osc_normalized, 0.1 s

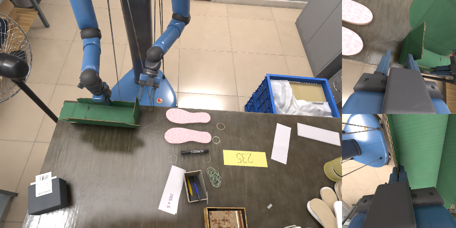R 435 -93 40, -10 10 -99, 100 0 -10, 7. L 437 107 91, 73 -15 -66, 4 -96 27, 46. Base. Camera 980 226 973, -47 1 -88, -6 100 5

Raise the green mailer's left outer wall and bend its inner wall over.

[0.000, 0.000, 0.000, 0.000, 0.000, 0.000, 1.00, 0.009, -0.021, 0.004, -0.094, -0.004, 0.000, 0.02, 0.000, 0.000, 0.000]
